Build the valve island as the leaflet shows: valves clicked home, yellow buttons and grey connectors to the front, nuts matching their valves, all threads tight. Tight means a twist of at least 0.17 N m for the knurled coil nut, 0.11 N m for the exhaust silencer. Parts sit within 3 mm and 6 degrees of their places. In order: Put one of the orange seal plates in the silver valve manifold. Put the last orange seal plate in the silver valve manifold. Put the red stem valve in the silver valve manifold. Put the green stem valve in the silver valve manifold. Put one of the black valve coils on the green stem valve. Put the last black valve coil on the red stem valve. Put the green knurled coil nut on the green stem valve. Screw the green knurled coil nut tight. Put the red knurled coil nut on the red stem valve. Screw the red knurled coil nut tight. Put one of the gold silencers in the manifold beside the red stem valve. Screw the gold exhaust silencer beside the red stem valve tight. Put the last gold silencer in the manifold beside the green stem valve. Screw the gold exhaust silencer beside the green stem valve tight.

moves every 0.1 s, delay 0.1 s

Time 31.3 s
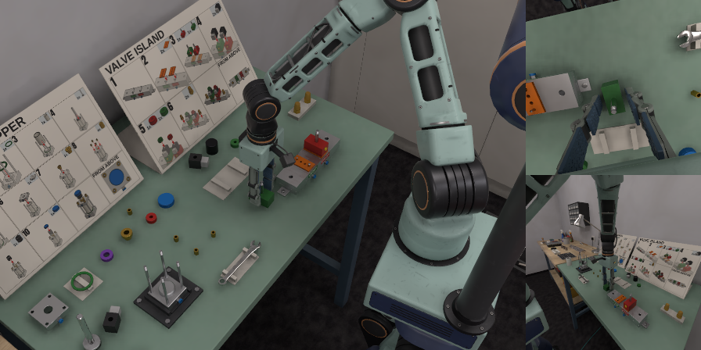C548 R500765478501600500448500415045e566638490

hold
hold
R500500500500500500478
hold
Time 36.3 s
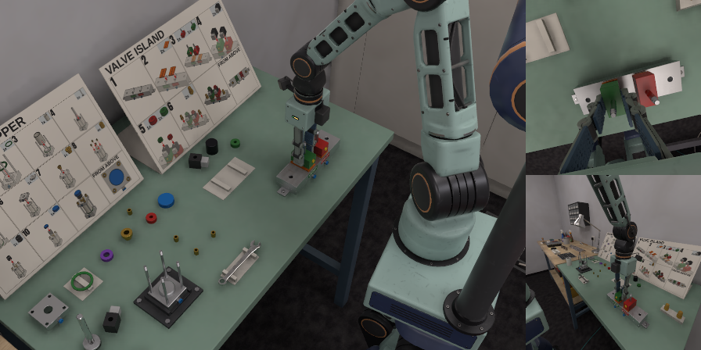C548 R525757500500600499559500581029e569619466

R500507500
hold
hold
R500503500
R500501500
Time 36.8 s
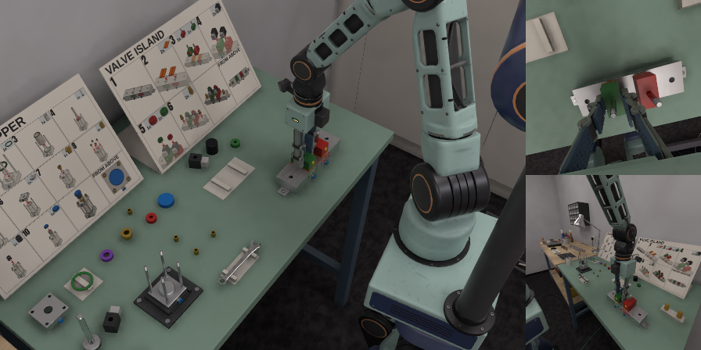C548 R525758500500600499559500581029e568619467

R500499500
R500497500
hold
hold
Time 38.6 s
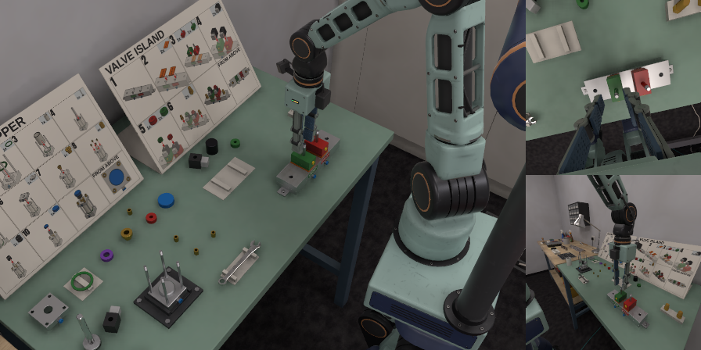C548 R521740496500600500553500585037e572612451

R457483456499477500504
R456488454499476500500
R456490455499475500500
R457491455499474500497e485504506
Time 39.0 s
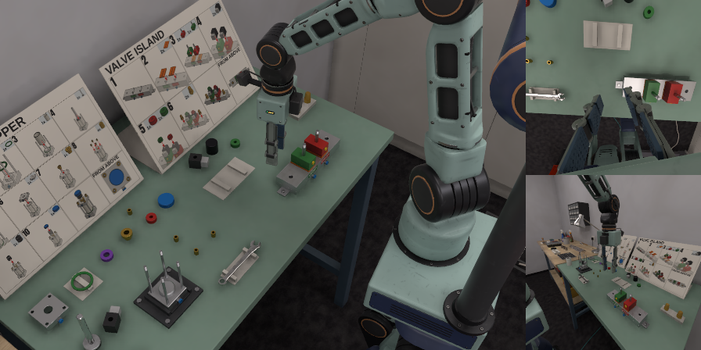C548 R505733479500600500525500597041e569611447

R456492455500474500500e483506509
R456493455500473501500
R456494454499473501500
R456495455499473501500
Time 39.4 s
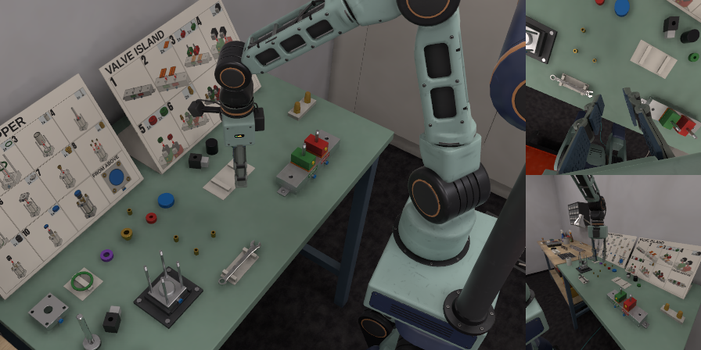C548 R486729459501600500485500599038e561614450

R456496455499472500500
R455496454499472500505
R456497455500473501500
R457498454500473501500
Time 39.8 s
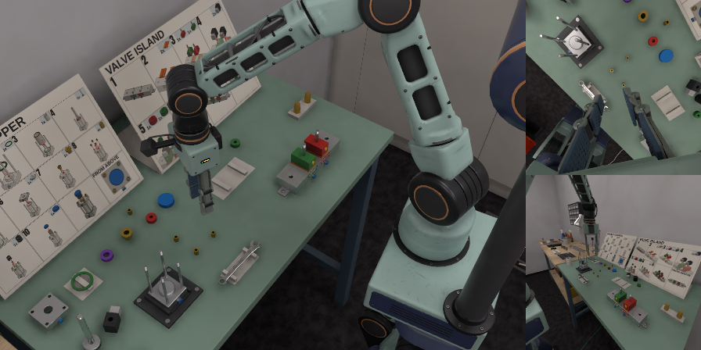C548 R467727439501600500445501584039e545621454

R456499454500473501497
R455502455499474501500e457530491
R456503454499474501500e456534486
R456506455500475501500
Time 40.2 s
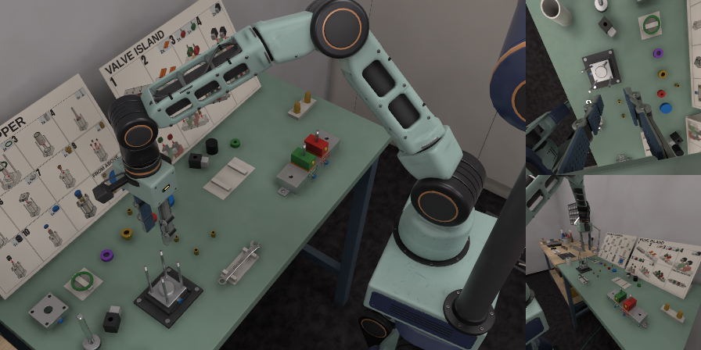C548 R446727416502600500414502551041e521637448

R456510455500476502500
R459519458500478502500
R465529464500481501500
R478543478500487501500
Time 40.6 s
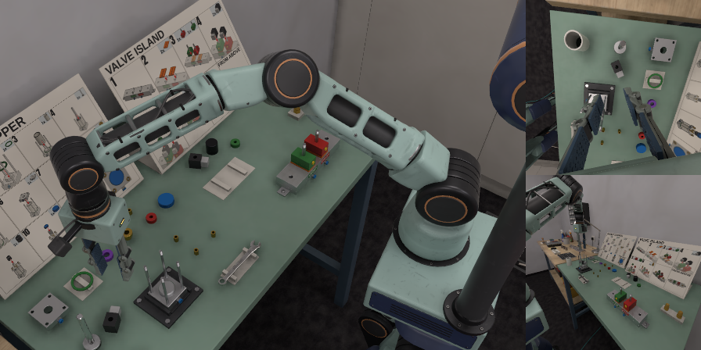C548 R430731399501600500402501521041e507651437

R491551493
R498545501499499502500
R500533501e496511508
R500521501500500501500e498508506
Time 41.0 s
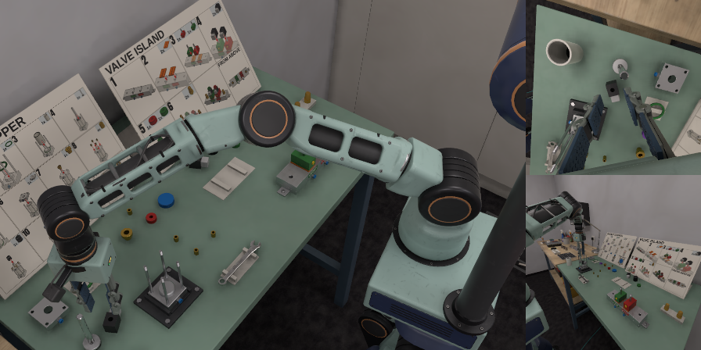C548 R424751393501600500400501509041e500664432

R500512501
R500506501
R500503500
R500501500
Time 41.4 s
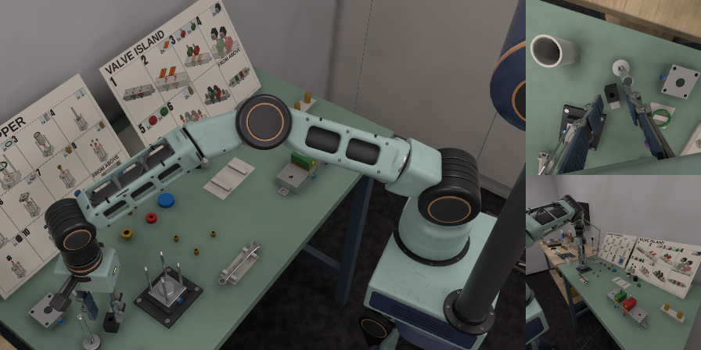C548 R424757393501600500400501509041e499666433

hold
hold
R501504501
R502510501
R502516501500501500500
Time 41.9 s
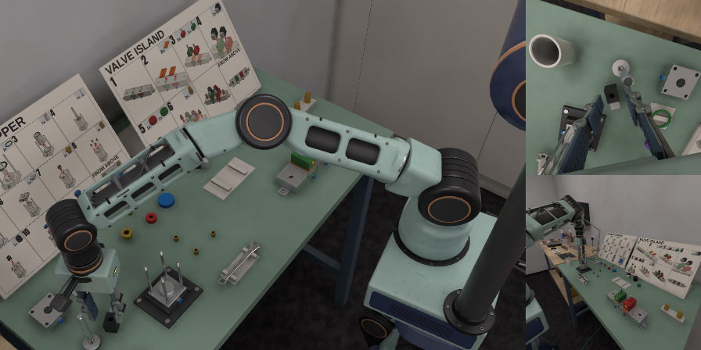C548 R424758393500600500400500509041e499666433

R501519501
R501516501
R501511500
hold
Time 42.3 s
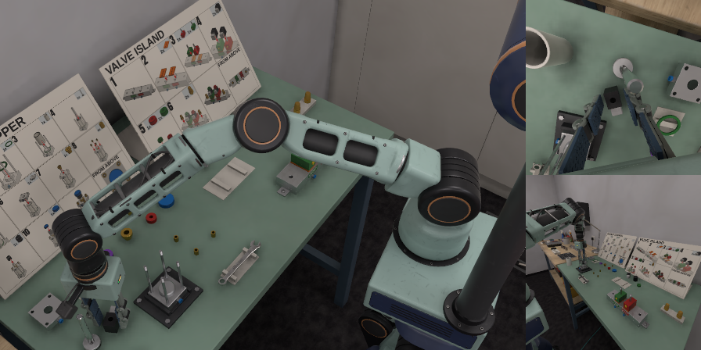C548 R425765394501600500401501510041e499669434

hold
R500500500500500500478
R500500500
hold
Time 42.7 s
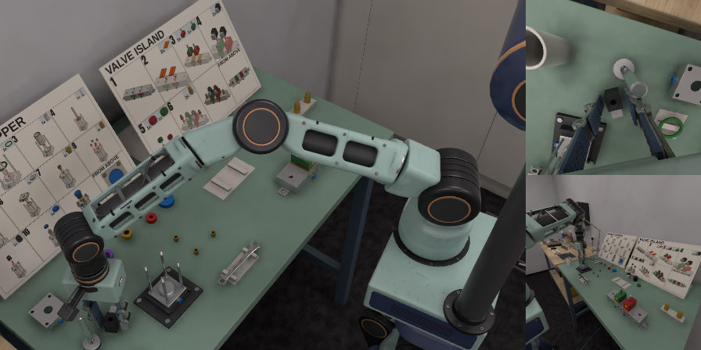C548 R425767394500600500401500510040e498669434

hold
hold
hold
R500500500500500500492
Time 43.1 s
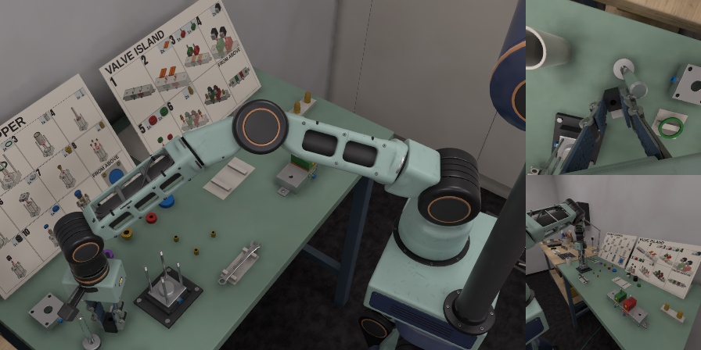C548 R425767394501600500401501510024e498670433

hold
hold
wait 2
R500493500
R500485500
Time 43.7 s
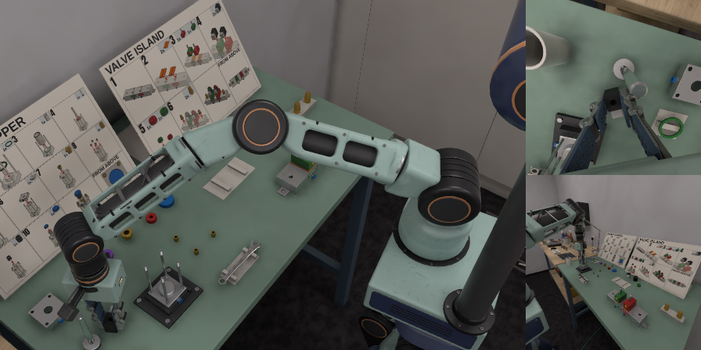C548 R425767394501600500401501510024e498670433

R500471500
R500459500
R500448500
R501442501500501500500e510479500
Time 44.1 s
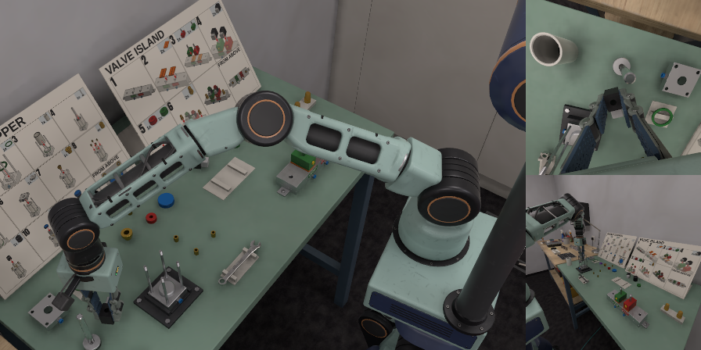C548 R425755394500600500401500510024e501664433

R509444509500506500500
R518453519500511499500
R529467530500516499500
R538480539500520499500
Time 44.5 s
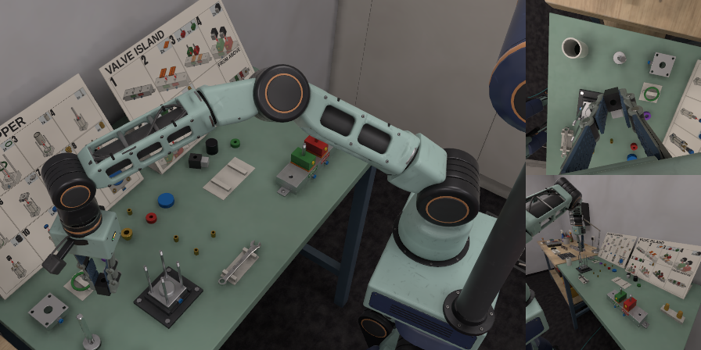C548 R428732398500600500402500519024e507651437

R542489544500523499500
R543493544499524499500
R543497544499525499500e542470522
R543498545500526499500e542473516
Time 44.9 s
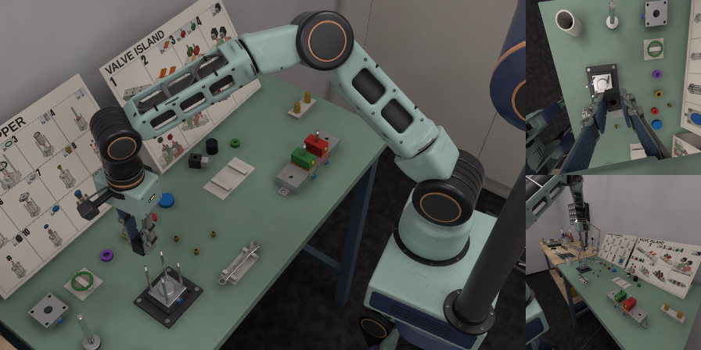C548 R446725416499600500413499550024e525634449

R543499545500527499500
R543501545500527499500
R542502545500527498500
R542502545500527498500
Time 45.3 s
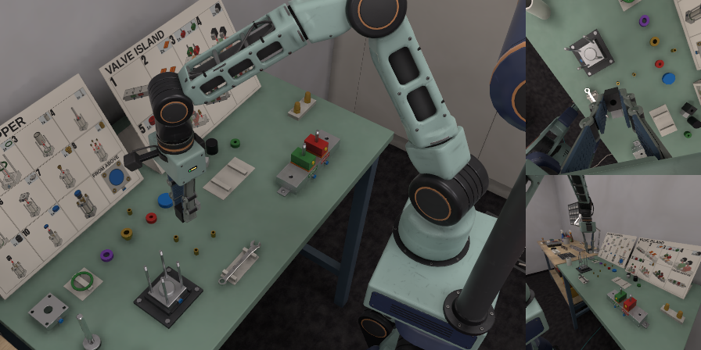C548 R464725436499600500440500580024e545622453

R543503545500528499500
R543503544500528499500
R543504544501527499500
R542505545501526499500
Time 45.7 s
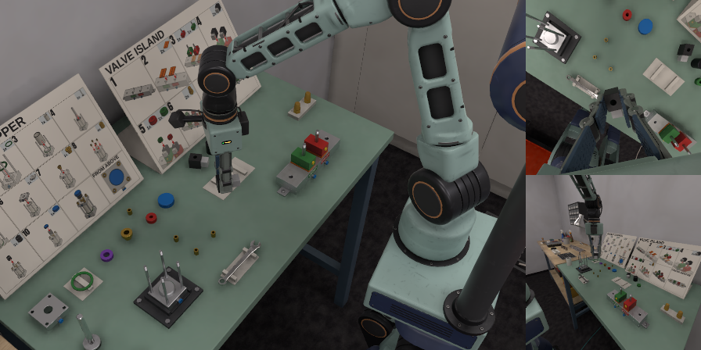C548 R483726455500600499478501598024e560614450

R542506544500526499500
R543507544500526499500
R542508544501525499500e515498501
R541509543501523499500
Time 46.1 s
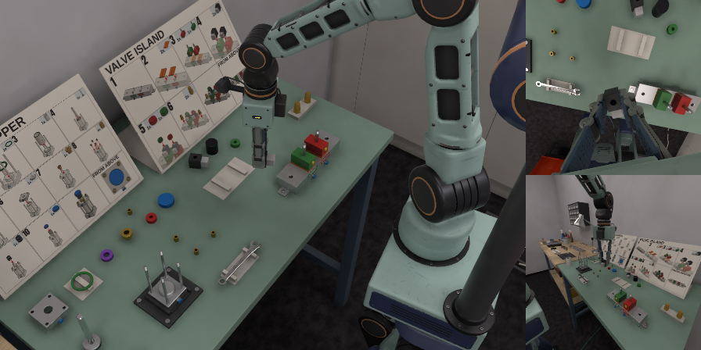C548 R502729475500600499519501598024e569611446

R541511543500522500500
R538512539500519500500
R529512530501515499500
R520512521501510499500
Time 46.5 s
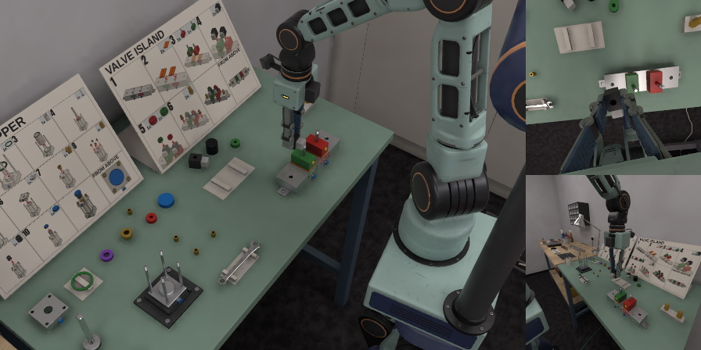C548 R519734494499600499550501587024e574611450

R511511511501506499500
R505508505
R501504501
R500502500
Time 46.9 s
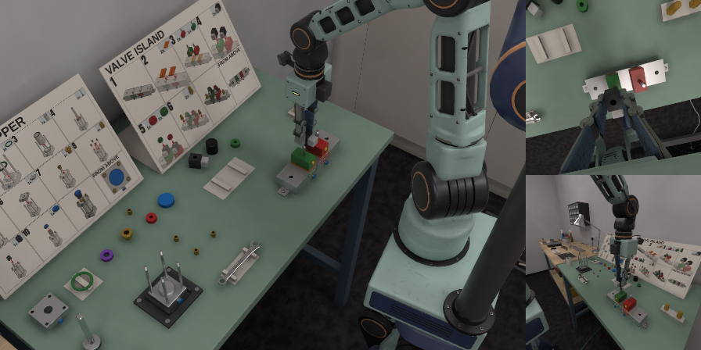C548 R525739500500600500559500581024e574613453

R501501500
hold
R500500500
hold
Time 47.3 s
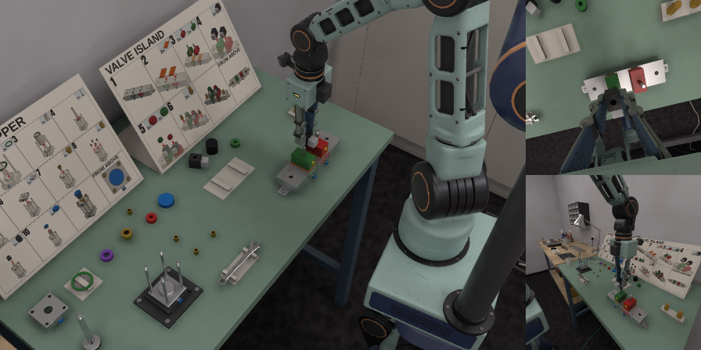C548 R525739500501600500559500581024e574613454

R500500500
R501503501
R502507501500501501500
R501511501
R500513500
R500517500
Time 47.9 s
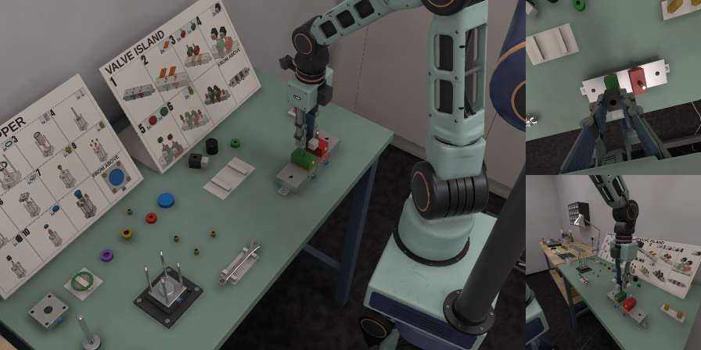C548 R525743500500600500559500580024e573614457

R500520500
R500517500
R500511500
hold
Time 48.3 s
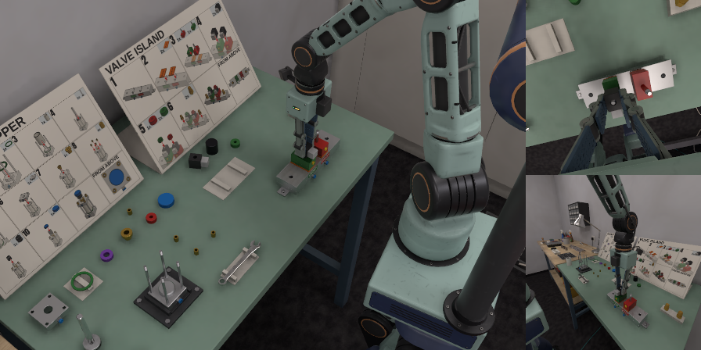C548 R525751500500600500559500580024e571616462

R500501499
hold
hold
R500501500500500500514
R500501500500500500509
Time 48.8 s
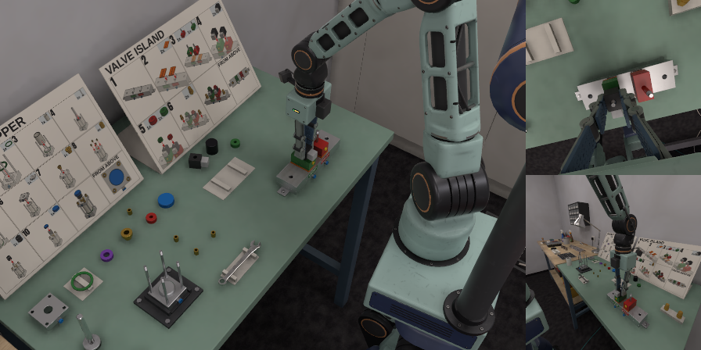C548 R525751500500600500559500581024e571616462

hold
hold
hold
hold
R500494500
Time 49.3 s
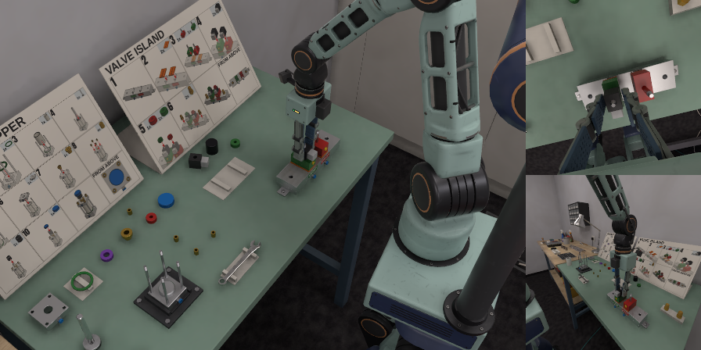C548 R525751500500600500559500581033e571616462

R499487500
R497476500500499500500
R490469501500497500505
R471477503500494500500
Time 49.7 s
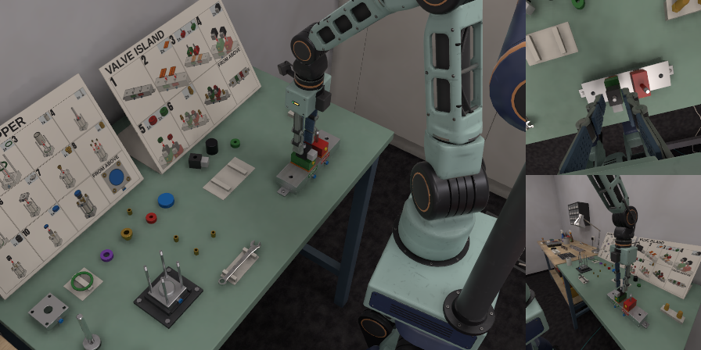C548 R524744500500600500558500581033e572615458

R451491504499491499504e484511521
R441502505499489499500
R442507506500488500500
R442510505500487501500
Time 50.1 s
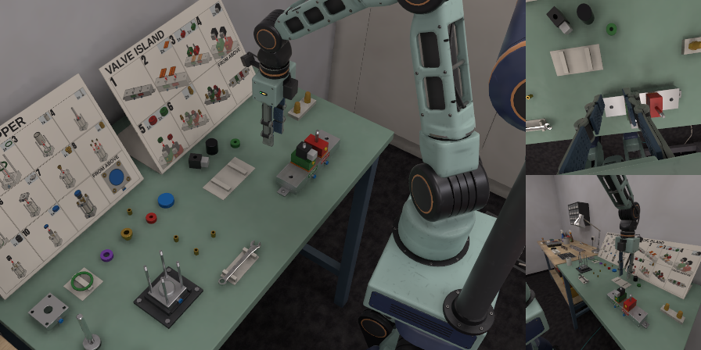C548 R503740502501600499546500589037e566618463

R442512505500487501503
R443515505501487501500
R444517505501487501500
R447519505501488501500
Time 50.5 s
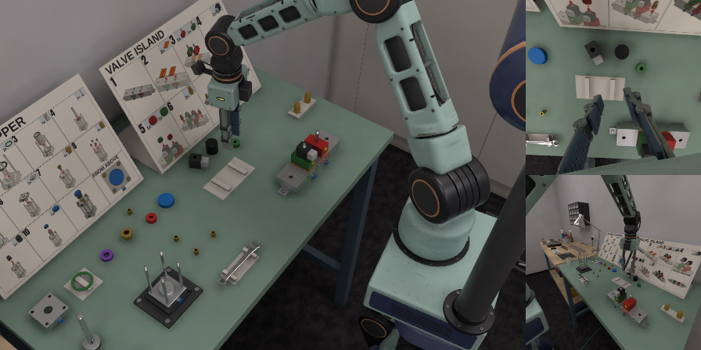C548 R478746504501600499528500596040e551630474

R452520505501489501500
R465519503501492501500
R478517502500495501500
R488513502
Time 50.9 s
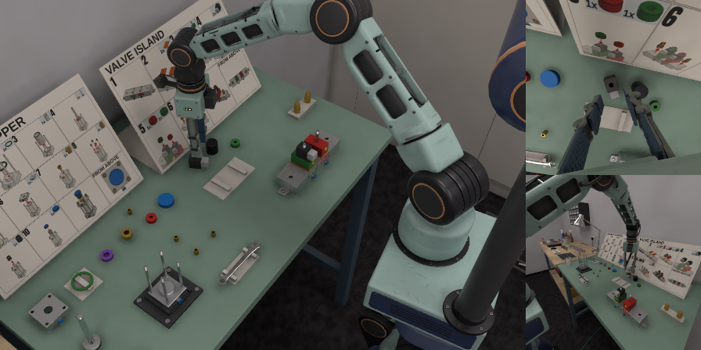C548 R460754505501600499514500599040e535645479

R495509502501499501500e498507505
R498505500501499501500e501502503
hold
R500501500
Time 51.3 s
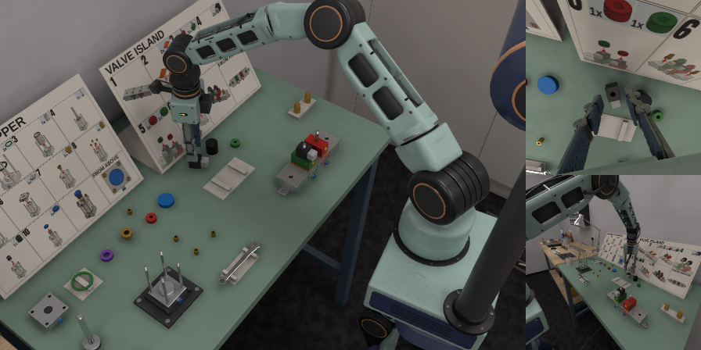C548 R458758506501600500512500599040e533649481

hold
hold
hold
R500504500
R500510499
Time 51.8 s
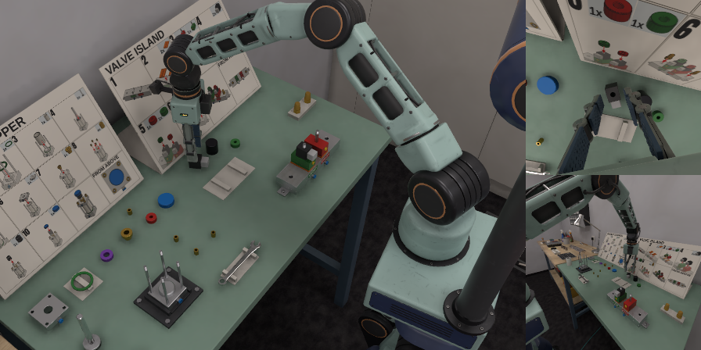C548 R458758506500600500512500599040e533649481

R500517499
R500520500
R500516500500501500500
R500510500
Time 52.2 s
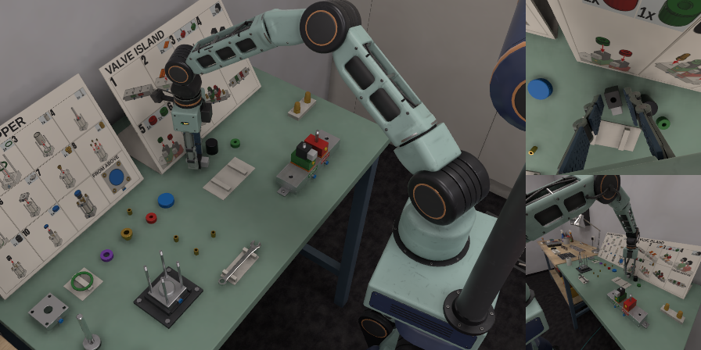C548 R458765506501600500512500599040e531652482

hold
hold
R500500500500500500478
hold
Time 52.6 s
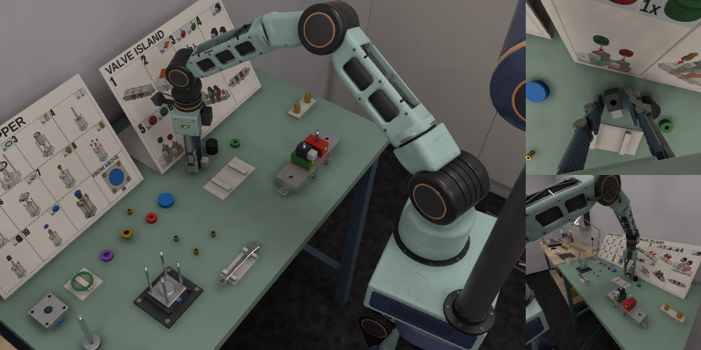C548 R458767506501600500513500599037e531653482

hold
hold
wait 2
R500500500500500500492
hold
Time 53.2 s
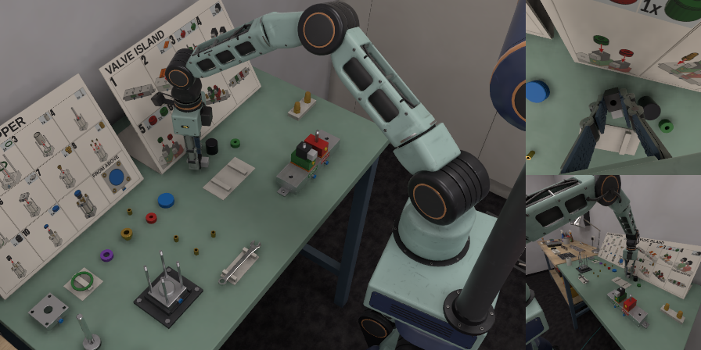C548 R458767506501600500513500599024e530653482

hold
hold
hold
R500493500
R502485500
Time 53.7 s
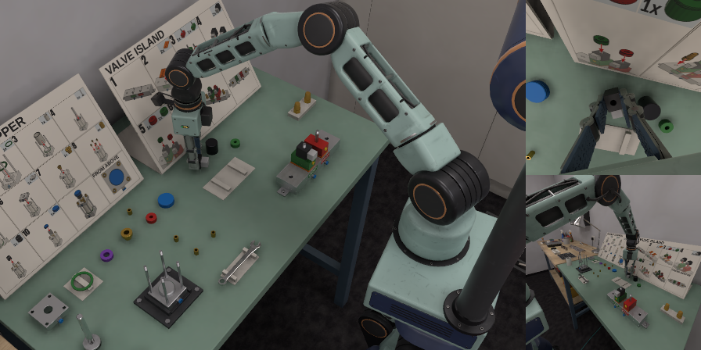C548 R458767506501600500513500599024e530653482

R509474501500502500500
R519467501500504500500
R535465503500507500500
R550469504500510500500
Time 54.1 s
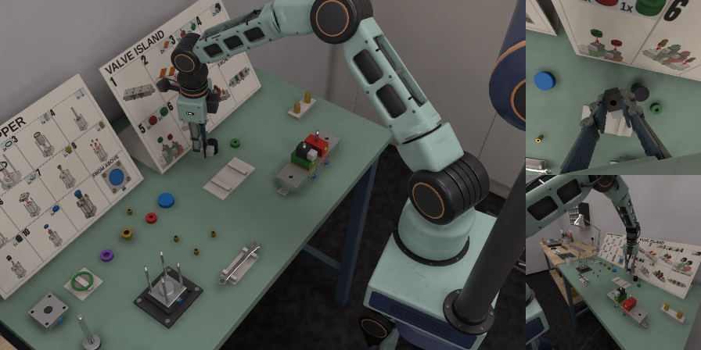C548 R464755506500600500517500599024e536646480

R557473504499511500500
R558476504499512499500e542468488
R559480504499512498500
R560482504499512499500
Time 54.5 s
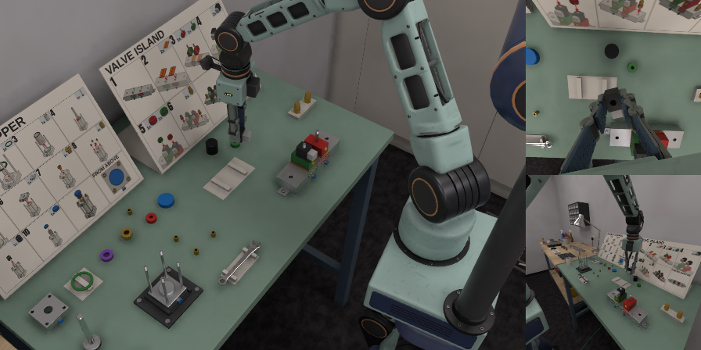C548 R488743508499600500534500594024e554629475

R560484504499512499500
R561486504499512499500
R560490505499511499500
R556494504500510499500
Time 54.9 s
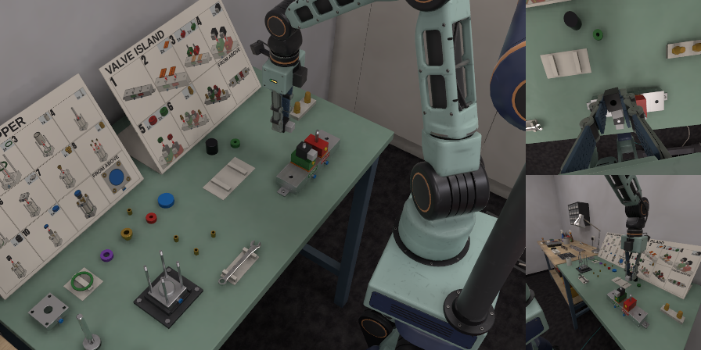C548 R515737510499600500550500587024e569618465

R545499503500508499500
R532504502499505499500
R517508502
R507508502500501499500
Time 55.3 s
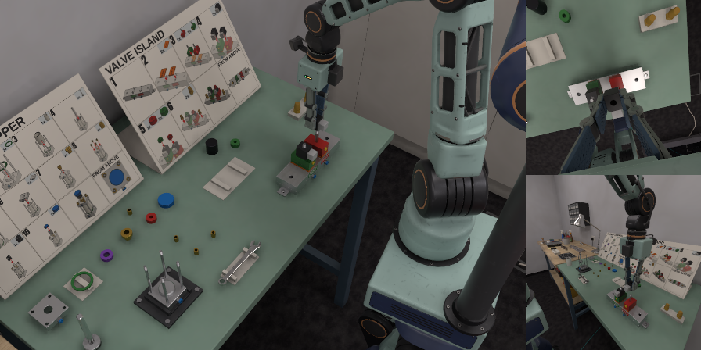C548 R532737511500600499558501581024e577614458

R502506501
R501503500
hold
hold
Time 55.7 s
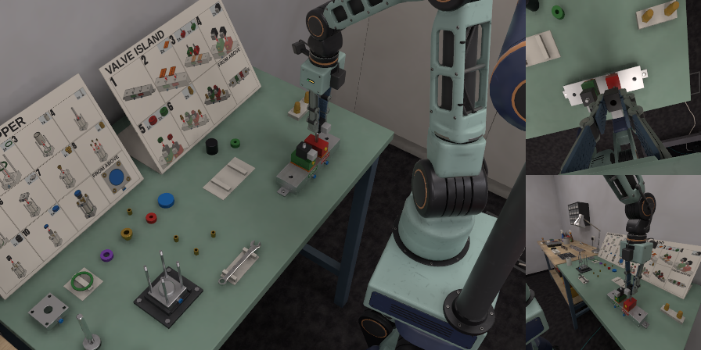C548 R533739512500600500559500581024e577614459

hold
R501503502500499500500
R501507502500498501500
R501511501
R501513500
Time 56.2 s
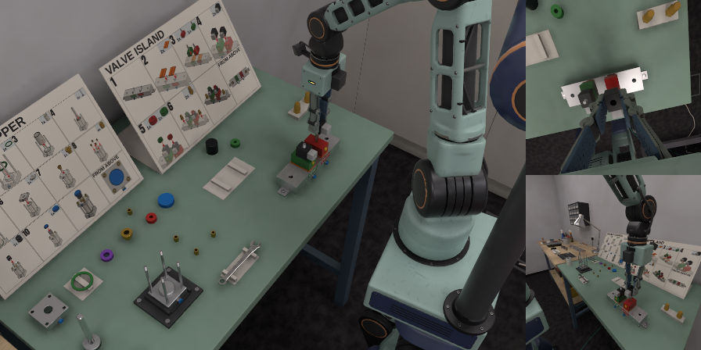C548 R534742512500600500557501582024e577615460

R500517500
R500521500
R500518500
R500511500
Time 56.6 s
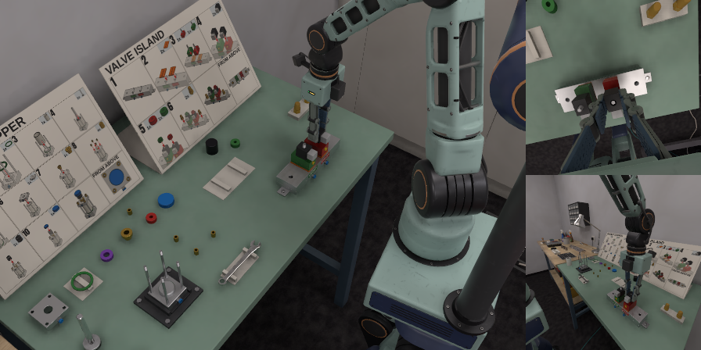C548 R534750512500600499557501582024e576617465

R500504500
hold
hold
R500502500500500500515
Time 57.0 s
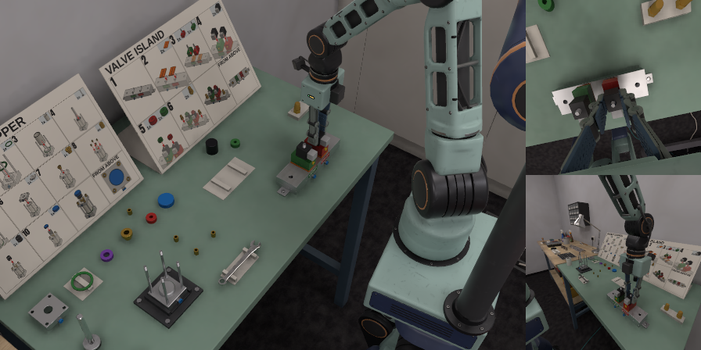C548 R534751512500600500557500582024e575618467

R500502500500500500509
hold
hold
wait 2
R500494500
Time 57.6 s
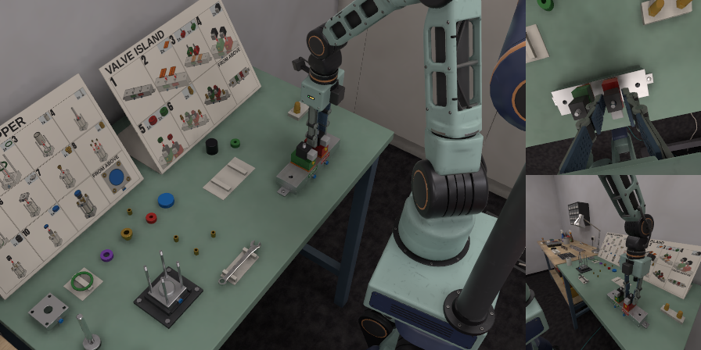C548 R534752512500600500557500582033e575618467

R499486500e506496492
R497474500e507493486
R493467502500499500505
R473477506500498500500
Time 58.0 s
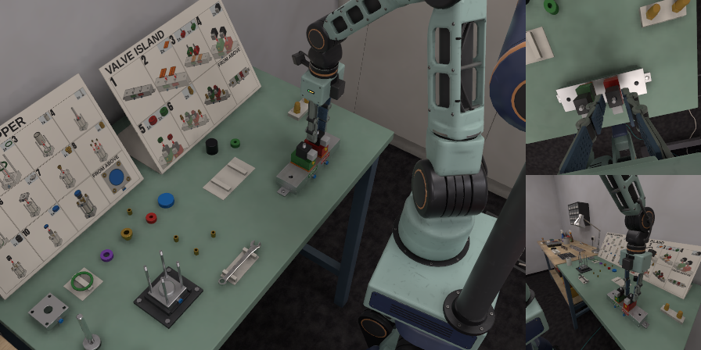C548 R533743512500600500557500582033e577615461

R453493511499497500500
R444509514499496499500
R444517513500496500500
R445522512501496500500
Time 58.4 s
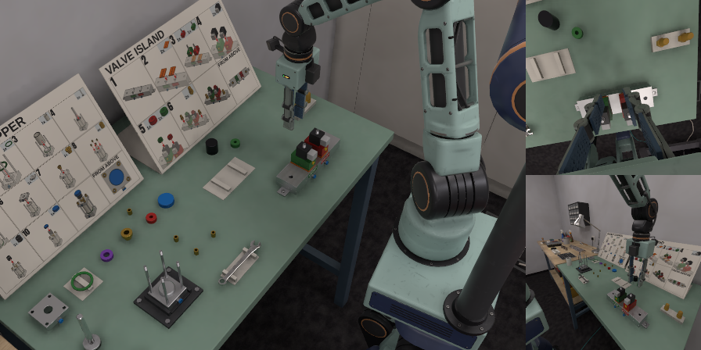C548 R513742517500600499553501585038e566623472

R447525512501497500503
R451528512501497501500
R456528510501497501500e472532522
R467525508501497501500e478528517
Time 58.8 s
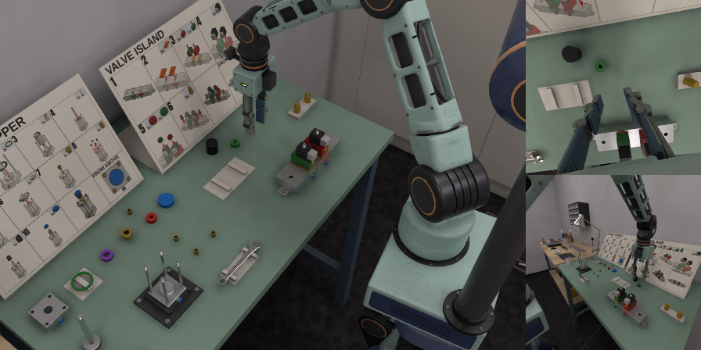C548 R491753522501600499549500587041e551637483

R478522505
R489515503501499501500
R495510502
R498506501
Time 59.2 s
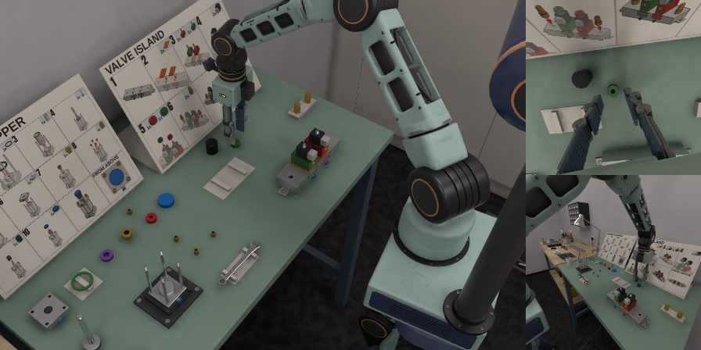C548 R483760524501600499547500588041e546644486

R500503500
hold
R500500500
hold
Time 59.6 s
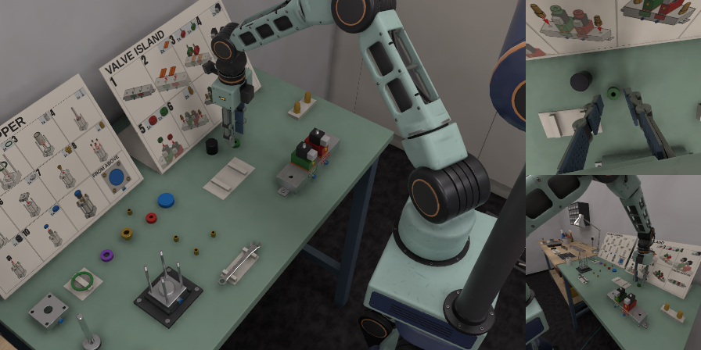C548 R482762524500600500547500588041e546644486

hold
R500506500
R500512500
R500514500
R500511500
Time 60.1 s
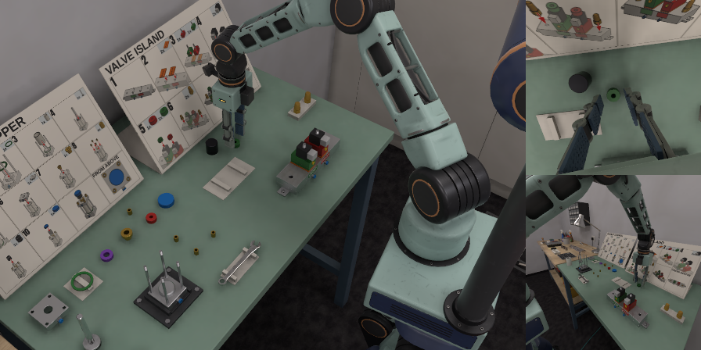C548 R482765524501600500547500588041e545646487

R501506500
hold
hold
R500500500500500500477
